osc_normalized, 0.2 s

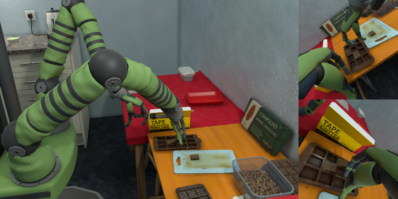R 641 -36 52, 21 -5 -98, 34 94 2, 36, tips 15 15 146, 23 66 144, 6 67 143. L 451 68 97, 0 0 -100, -100 6 0, 39, tips 16 -2 145, 15 -79 143, 6 -34 81. Camera 373 -1097 718, 12 91 -40, 99 -14 -4

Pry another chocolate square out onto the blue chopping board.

[-0.084, 0.163, -0.007, -0.012, -0.092, 0.042, 0.38, 0.000, 0.000, 0.000, 0.000, 0.000, 0.000, 0.000, 0.000, 0.000, -0.001, 0.002, 0.000, 0.000, 0.000, 0.000, 0.33, 0.000, 0.000, 0.000, 0.000, 0.000, 0.000, 0.000, 0.000, 0.000]
